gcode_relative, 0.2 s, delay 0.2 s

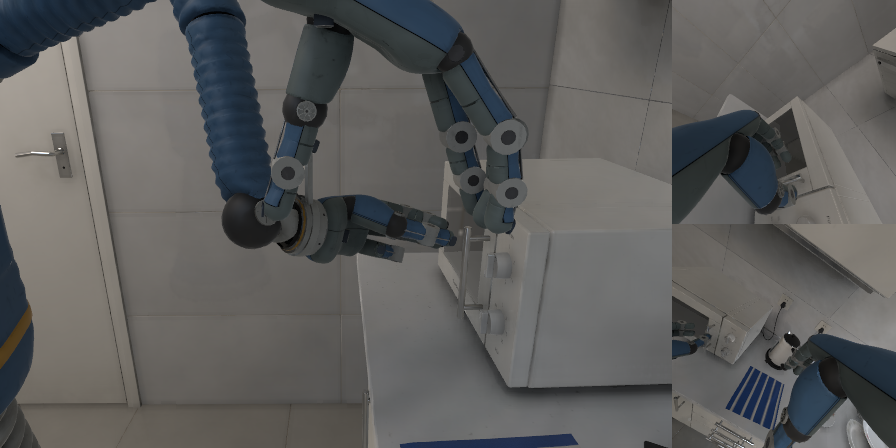R 719 -157 1196, 0 0 -100, 100 0 0, 154, tips 26 -17 196, 37 167 199, 7 168 200, -22 168 194. L 844 173 1035, 97 -8 -22, -2 -97 24, 46, tips 26 -39 198, 42 -111 200, 11 -110 199, -19 -65 106. Camera 681 -577 1319, 0 94 -33, 100 0 -1

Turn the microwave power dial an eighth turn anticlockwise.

T1 G91 G1 X-0.2 Y-0.4 Z0.0
T2 G91 G1 X10.2 Y-26.1 Z-6.5 A-3.5 B-3.6 C2.8 S46.3
